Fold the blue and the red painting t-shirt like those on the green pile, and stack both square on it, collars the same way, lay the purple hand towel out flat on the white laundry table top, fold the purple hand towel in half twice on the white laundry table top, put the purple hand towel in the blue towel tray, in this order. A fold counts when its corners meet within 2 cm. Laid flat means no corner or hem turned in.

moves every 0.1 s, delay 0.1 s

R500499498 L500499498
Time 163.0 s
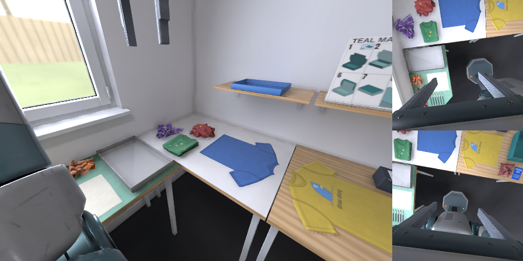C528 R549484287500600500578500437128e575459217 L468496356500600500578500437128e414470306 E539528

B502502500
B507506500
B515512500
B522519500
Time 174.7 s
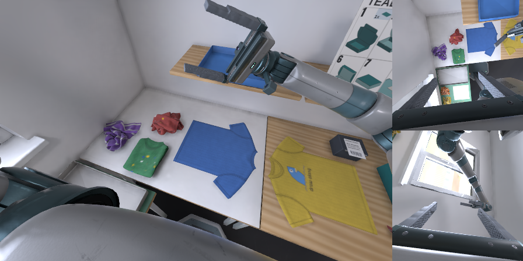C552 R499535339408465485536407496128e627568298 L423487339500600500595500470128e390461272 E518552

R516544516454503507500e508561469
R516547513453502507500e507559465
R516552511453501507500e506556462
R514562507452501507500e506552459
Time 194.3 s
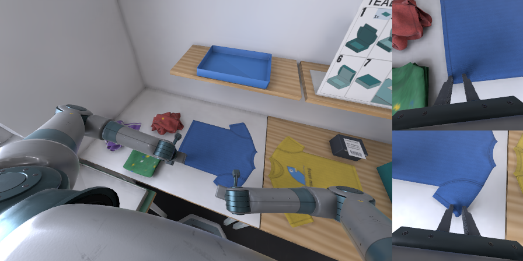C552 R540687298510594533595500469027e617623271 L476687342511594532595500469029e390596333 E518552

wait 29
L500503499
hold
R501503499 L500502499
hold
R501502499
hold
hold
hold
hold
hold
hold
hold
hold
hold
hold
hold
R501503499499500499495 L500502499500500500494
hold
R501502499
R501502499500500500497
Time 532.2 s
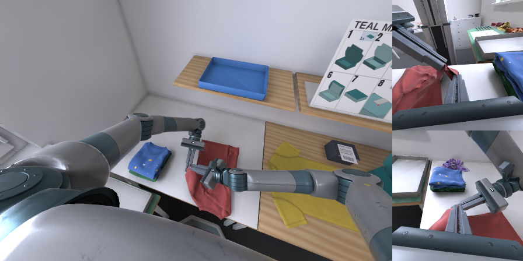C552 R495675324435562544556500583004e619612280 L487690324478549415403497523002e442612340 E518552

L496498499503495507500
L496498498503494508500
L496499498503494509500
L495499497503493510500
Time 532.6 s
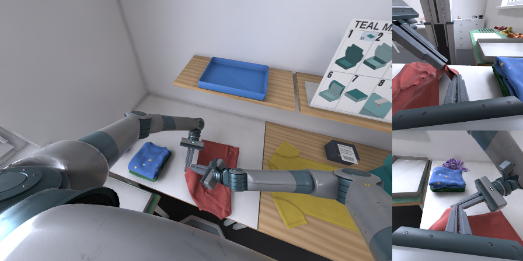C552 R495675324435562544556500583004e619612280 L486689324479549415402489517002e440611341 E518552

L495498497504492512500
L494498498505491513500
L494497498505491514500
L494497498505490515500
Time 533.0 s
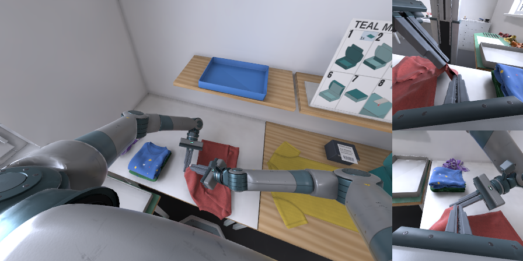C552 R495675324435562544556500583004e619612281 L485689324480550416403476508002e437610341 E518552

L494497497506489516500
L494497497506488518500
L494496497506488519500e492492503
L495496496506487519500e493492504
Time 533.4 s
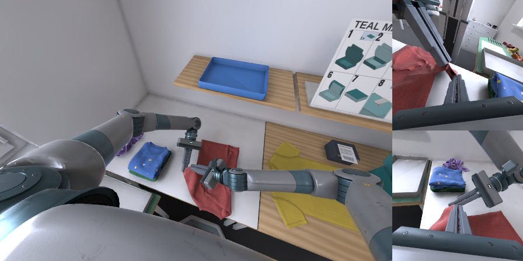C552 R495675324435562544556500583004e619612281 L483688323482552416409459494002e433609342 E518552

L495496497507487519500
L495495496507486519500
L496495496506486519500
L496494496506486519500
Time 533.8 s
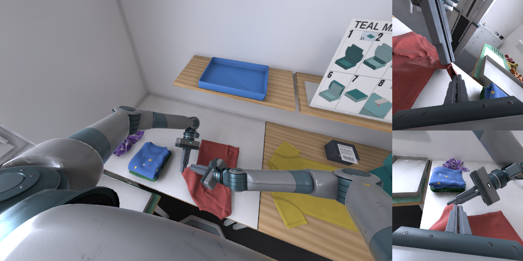C552 R494675324435562544556500583004e619612280 L481687322483554417422441478002e429606343 E518552

L496494496505486519500
L497494496505487518500
L497494496505487518500
L497494497505488517500
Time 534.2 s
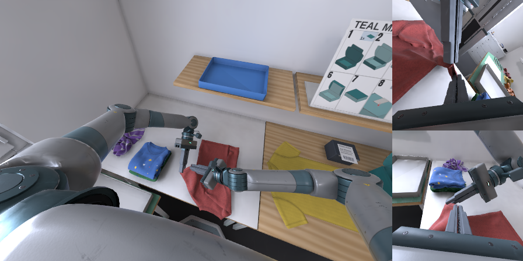C552 R494675324435562544556500583004e619612281 L481685321485555418441428463002e426604344 E518552

L497494497505489516500
L498495497504490514500e497492503
L498495496504491513500e498492504
L498495497504492512500
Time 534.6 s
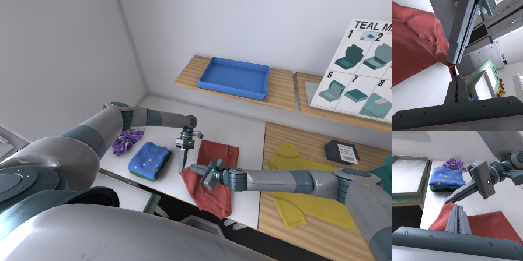C552 R495675324435562544556500583004e619612281 L480683321485557419461421452002e423602344 E518552

L498496497503492511500
L498496498503493509500
L498496498502494508500
L499496498502495507500
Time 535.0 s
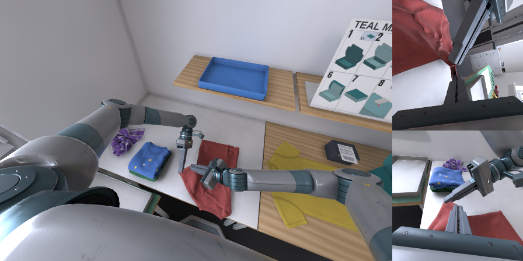C552 R495675324435562544556500583004e619612281 L479682320486558420476419446002e422599345 E518552

L500496498502495507500
L500497498502496506500
L500497498502496505500
hold
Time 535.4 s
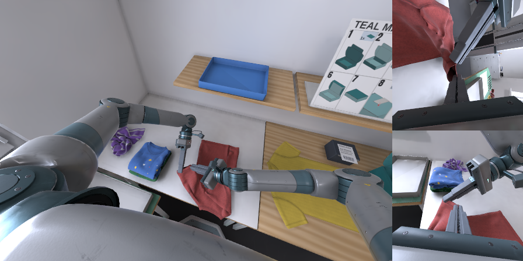C552 R495675324435562544556500583003e619612280 L479681320485559420486419443002e421598345 E518552

hold
hold
hold
R500499499500500500522
hold
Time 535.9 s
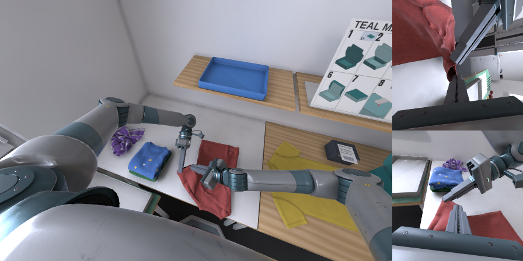C552 R495675324435562544556500583003e619612280 L479681320486559421489419442002e420598346 E518552

hold
hold
R503498498500500500505 L501499499500499501500
R507495497 L501498498501498503500
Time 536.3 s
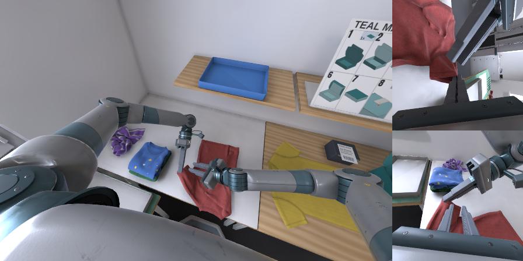C552 R495675324435562544556500583025e619612281 L479681320486559421489419442002e420598346 E518552

R511492496e511490498 L501497498501497504500
R513491496e512489498 L501496498502496505500
R514492496500501500500e513490496 L501497498502495505500
R514494496499503501500e512493494 L501497498502494506500
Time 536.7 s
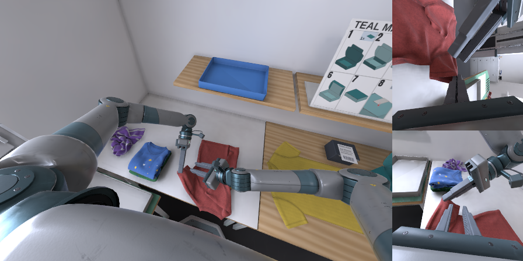C552 R497673324435562544556500583030e622610280 L479680319486559421494420441002e420597346 E518552

R515496497498505501500e511496491 L501496497502493506500
R517497497497507501500e511498489 L502496497502493507500
R519497498496508501503e512499487 L502496497503492508500
R520496499495509501500 L502496497503492509500
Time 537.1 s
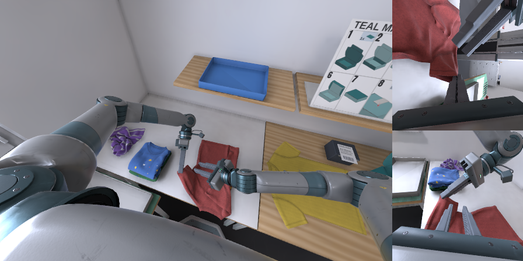C552 R503672323437562546560502580030e626608277 L480679319487560421504421439002e419596346 E518552

R522496500495510502500 L502495497503491510500
R523497500495511502500 L503495497504490510500
R525498501494512502500 L504495497504489511500
R525497503493513502500 L504494497504487513500
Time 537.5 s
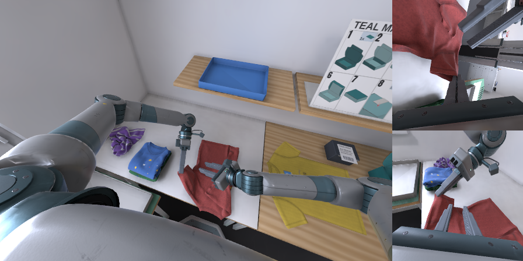C552 R510671323441564549569508572033e630609272 L480678318489562422519424437002e418595346 E518552

R524498505493514502500 L504494497504486514500
R522499508493515502503 L504494497505486514500
R518500511491514502500 L504495497505485515500e500490505
R514500516489513502500 L504495496505485516500
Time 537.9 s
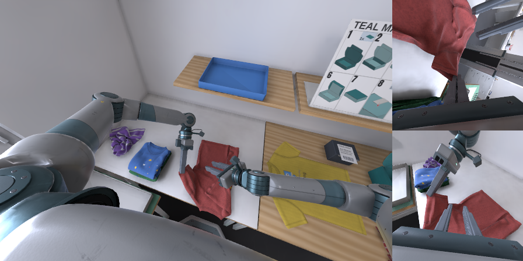C552 R518670325447567552579515560036e633609267 L482677318491564424539432438002e417593347 E518552

R512502521486511502500e498482522 L505495497505484516500
R511504527484509502500 L506496497506483515500
R512505532482508503500 L506496497506482515500
R513506536481507503500 L507496496506481514500
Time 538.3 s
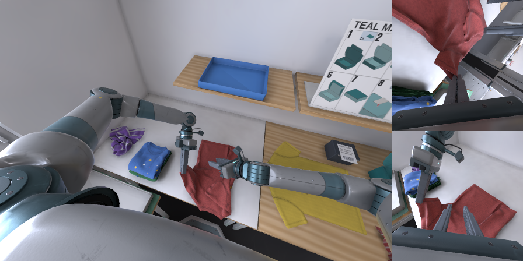C552 R522671332453573549585525546036e633605272 L484675317492567426562445444002e416589349 E518552

R513506538482507503500 L507496496506481514500
R513506538482507503500 L508497497506481514500
R511506534483508503500e486471533 L507497497505482514500
R510505531485510502500e485478528 L507497497505482514500
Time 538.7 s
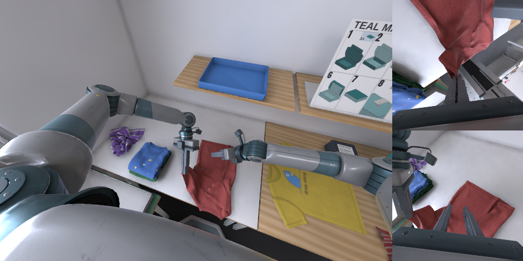C552 R527674344453581536588536532036e630595283 L486674316496571430581461456002e415586349 E518552

R507506527488511501500e484487523 L507497497505483513500
R504507524491513500500 L506498497505483512500
R502507522493513499500 L506498498505484511500
R499507520493513498500 L504499498505485510500
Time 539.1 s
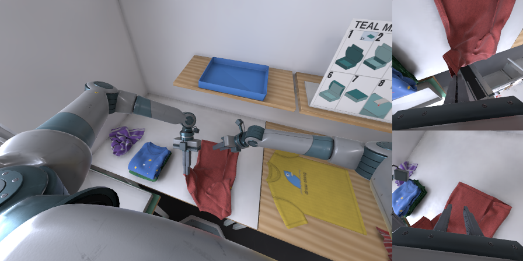C552 R529676354456585529590542515036e626589290 L488674315499575434593477472002e414584350 E518552

R498508519494513498500 L504499498504486509500
R496508517495512498500 L504499498504487507500e501491503
R496508515496511499500 L504499498504488506500e500493502
R496506513496510499500 L504498498504490506500
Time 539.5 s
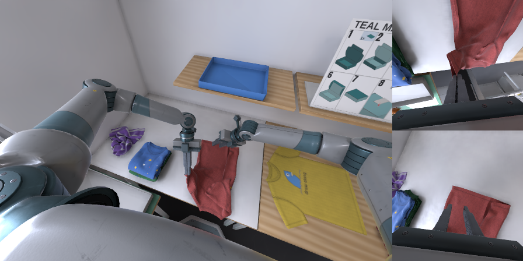C552 R529679361461588528591541498036e619591295 L490674315501578438598488487002e414581350 E518552

R496506511496509499500 L503499498503491506500
R496505510497508499500 L503499498503491505500
R496505509497506499500 L503499498503492504500
R496504508498506499500 L502499498502493504500
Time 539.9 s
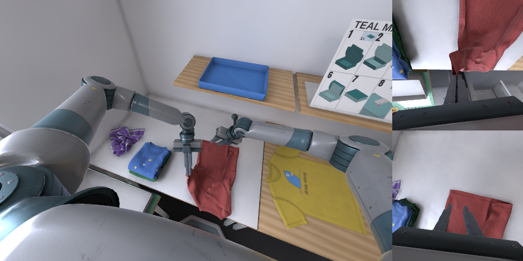C552 R527681366466590528591539486036e614592298 L491674315503581441600495498002e414580351 E518552

R497503507498505499500 L502499499502494503500
R496503505498505499500 L502499499502494503500
R498503504498504499500 L501499499502495502500
hold
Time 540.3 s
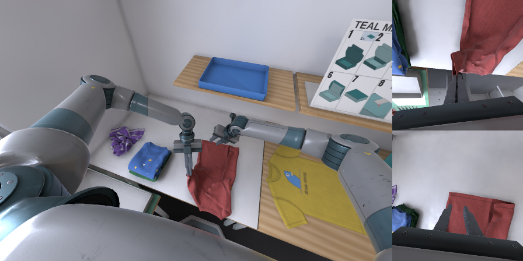C552 R526683368468591527590538479036e610593300 L492674314504582443600499506002e413579351 E518552

R499500500
hold
hold
hold
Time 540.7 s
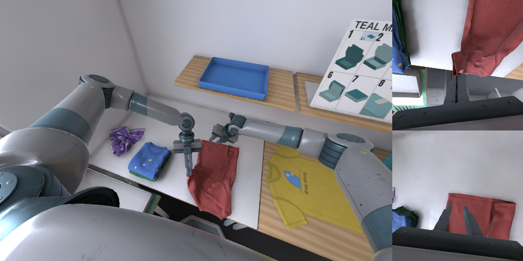C552 R525684369469591527590537477036e609594300 L492674314505583444600500509002e413578351 E518552

R498500501500500499492 L501500498501499501500
R496502504499501497500 L500500498503497501500
R492505508498501494500 L500500498505495501500
R489509510498502491500 L499500499507493501500
R485514513497502488500 L499501499508491502500
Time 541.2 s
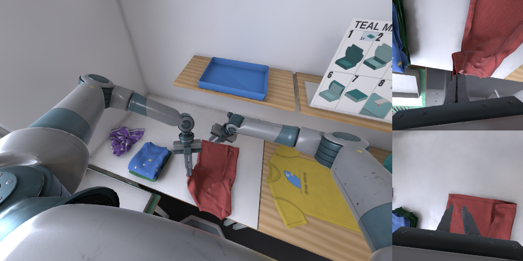C552 R524685371472592526591534476028e605594302 L491674314505584446599501511002e412578351 E518552

R484519514496502486500e443500523 L499502499510489502500
R484523514495503485500e435502522 L499502499511488502500
R484525513494503485500 L500502499511488502500
R486526510494503487500 L500502499510489502500
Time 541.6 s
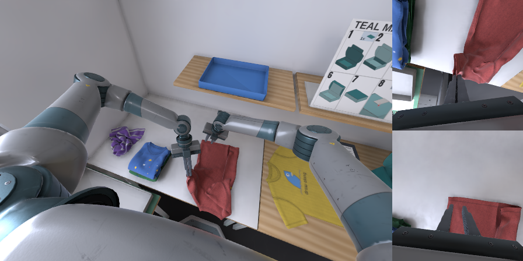C552 R519691375486597522594519473028e589594309 L491675314509590457597501523002e410576350 E518552

R489524507494502489500 L500501499508490502500e498497500
R493521504496501491500 L500501499506492502500
R495516502497501493500 L501500499504494502500
L501500499503496501500
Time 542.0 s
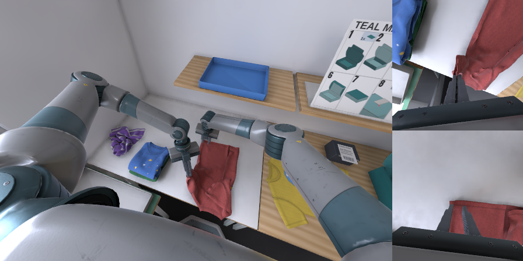C552 R515700379500599515595504469028e568597312 L491676314511594467594500534002e409575350 E518552

R499504499
hold
hold
hold
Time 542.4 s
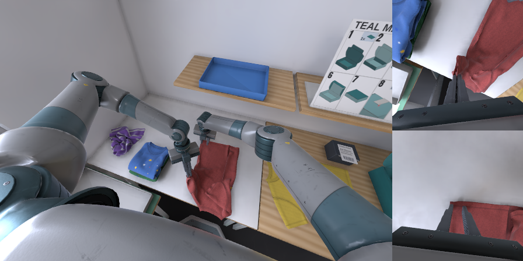C552 R514703379504599513595500469028e562599312 L491676314512595470593500537002e409575350 E518552

hold
hold
hold
R501498498
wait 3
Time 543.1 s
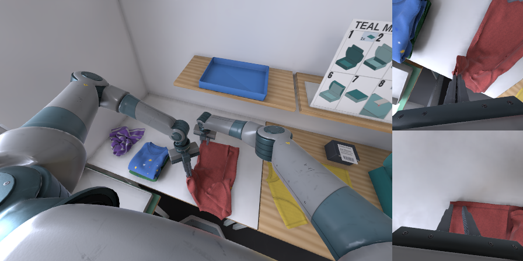C552 R514702379504599514595500469028e562599312 L491676315512595470593500537002e409575350 E518552

hold
R501500499
R501502499
R500503498
R501503498500500500495
R502503497
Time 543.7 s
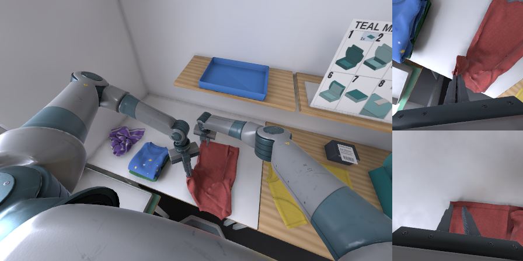C552 R514703379504599514595500469028e562599312 L491676315512595470593500537002e409575350 E518552

R504503497500500500494
R505502497
R505502497500500500494
R506502497
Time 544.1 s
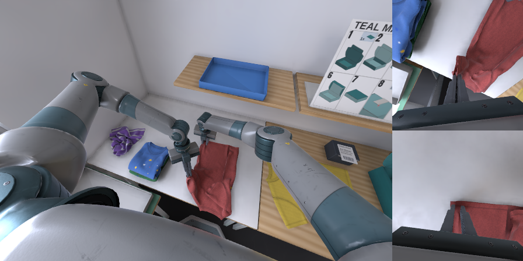C552 R515703379504599514595500469018e562599312 L491676315512595470593500537002e409575350 E518552

R506502497500500500496
R506502496
R505502496500500500495
R505502496
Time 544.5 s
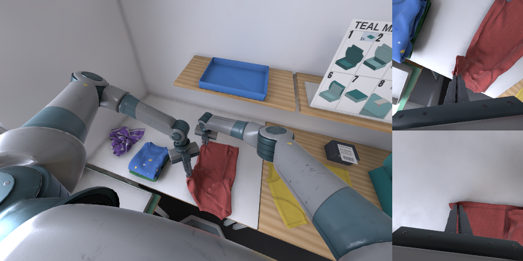C552 R516703379504599514595501469006e564599312 L491676315512595470593500537002e409575350 E518552

R505502497
hold
hold
hold
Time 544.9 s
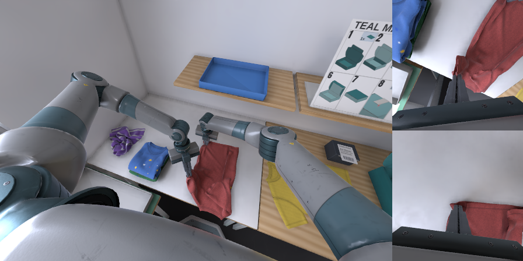C552 R517703378504599514595501469002e566599311 L491676315512595470593500537002e409575350 E518552

hold
R502499498501500501500 L503499498
R502497498501500502500 L506499497500501500500
R502495498502499504500 L509500496
R502494498502499505500 L510500495500502500500
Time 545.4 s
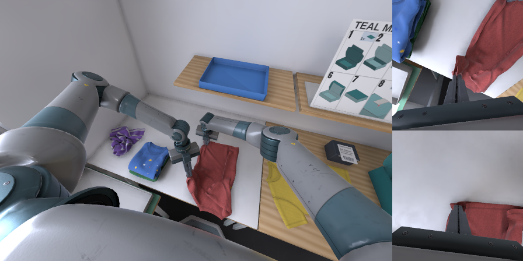C552 R517703378503599514595502469002e567599311 L492676314512595470593500537002e410575350 E518552

R502493498502499506500 L512500494
R502492498502499507500 L513500494499502500500
R502492498503499509500 L515500494499502500500
R503492499503498510500 L517501493499502499500
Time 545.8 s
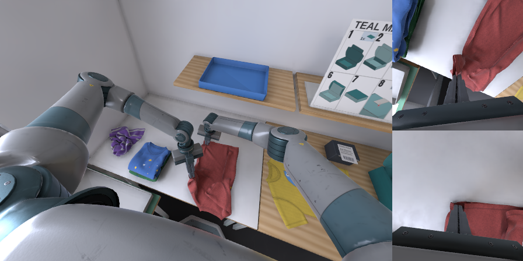C552 R518701378497599516595508470002e574599311 L495676313511594469594500535002e413577351 E518552

R504492498504498511500 L519502492499502500500
R504491498504498512500 L521503492499503500500e526505505
R505492497504498514500 L523504492498503501500e531504506
R506492497504498515500 L525505491497503502500e534506505
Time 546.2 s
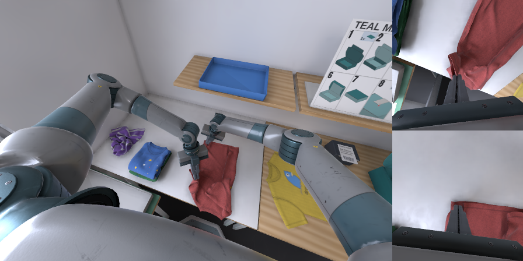C552 R519699378485597520594521472002e584599308 L501677311510594467595501532002e420578353 E518552

R508493496504498516500 L527506491497503502500
R509492496505498517500 L528508490497503502500
R510493496505497517500 L528509490497503502500
R511493496505497518500 L528511490496504503500
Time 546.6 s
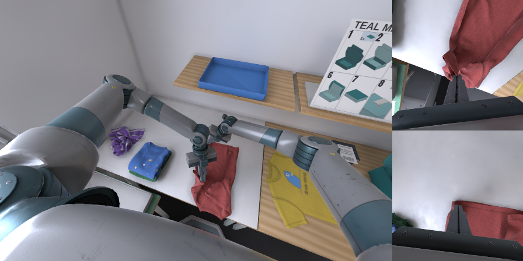C552 R520696377467592523589538476002e595602302 L509679309507593464596504529002e431581354 E518552

R511495496505498518500e526516476 L527512491496503504500
R512496496505498518500 L526513492496503505500
R511498495505498517500 L524514492496503505500
R511499496505498516500 L522514493496503505500
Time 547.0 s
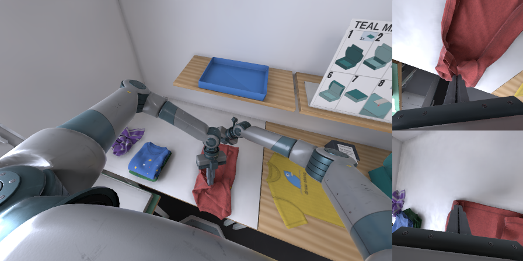C552 R524695376449582527580557481002e605607294 L518683306501591459596510525002e443586354 E518552

R510500496505498515500 L520514493496502505500
R510501497504499514500 L518514494497502504500
R509501496504499513500 L516513494498502504500
R508502497503499511500 L514512495499502504500
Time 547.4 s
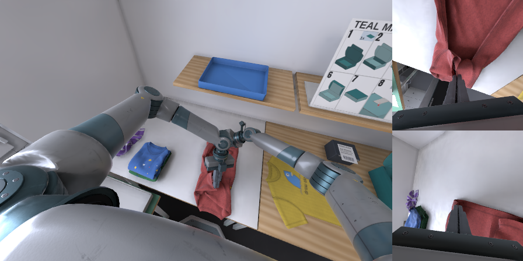C552 R527695375435570529569571486002e608615286 L525688304495589454596517521002e455591351 E518552

R507503497503499510500 L512510495499502504500e525506493
R505503497502499509500 L510509496499502503500
R504503497502499508500 L508508497499501502500
R503502498502500507500 L507507497499501502500
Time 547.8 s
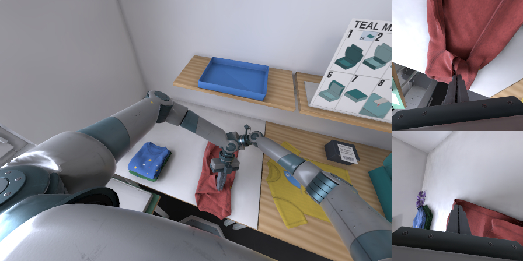C552 R530696375426560530560579489002e607622280 L530692303490588453596521518002e463594349 E518552

R503503498502500506500 L505506498499501502500
R502502498501500505500 L505505498499501502500
hold
R500500499
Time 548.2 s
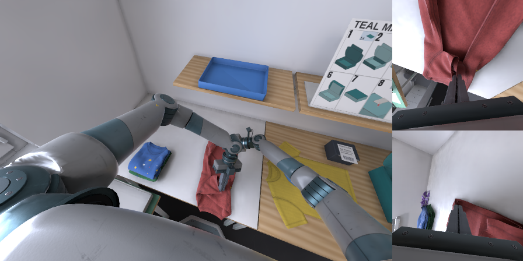C552 R532697374422554531554584490002e604625278 L532695302487587452596524517002e467596347 E518552

hold
hold
hold
hold
